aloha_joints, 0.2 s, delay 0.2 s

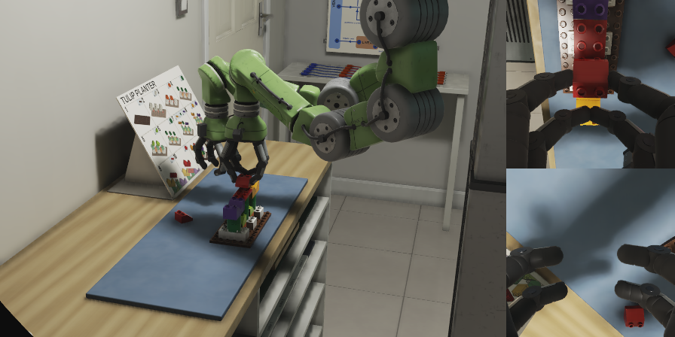R joints -2 7 37 60 132 132 -8, 550 -180 84, 0 0 -100, -79 61 0, 44, tips 18 -30 130, 18 30 131, -18 30 131, -18 -30 130. L joints -35 -7 57 61 124 143 -20, 434 -50 133, 0 0 -100, 100 2 0, 25, tips 18 20 146, 18 -21 147, -18 -5 141, -18 5 141. Torso joints 732. Base. Camera -14 1462 724, 26 -90 -34, -96 -28 1
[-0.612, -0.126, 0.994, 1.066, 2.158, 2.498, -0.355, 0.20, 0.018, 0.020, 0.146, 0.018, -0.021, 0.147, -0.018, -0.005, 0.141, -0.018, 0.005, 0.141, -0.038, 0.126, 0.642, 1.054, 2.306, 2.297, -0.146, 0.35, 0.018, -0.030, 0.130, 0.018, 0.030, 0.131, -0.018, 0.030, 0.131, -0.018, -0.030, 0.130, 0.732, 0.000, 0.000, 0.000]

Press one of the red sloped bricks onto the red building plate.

[-0.614, -0.122, 0.984, 1.069, 2.169, 2.491, -0.348, 0.08, 0.018, -0.003, 0.136, 0.018, 0.013, 0.131, -0.018, 0.010, 0.133, -0.018, -0.009, 0.133, -0.039, 0.123, 0.637, 1.060, 2.312, 2.285, -0.139, 0.35, 0.018, -0.030, 0.130, 0.018, 0.029, 0.130, -0.018, 0.030, 0.130, -0.018, -0.030, 0.130, 0.732, 0.000, 0.000, 0.000]
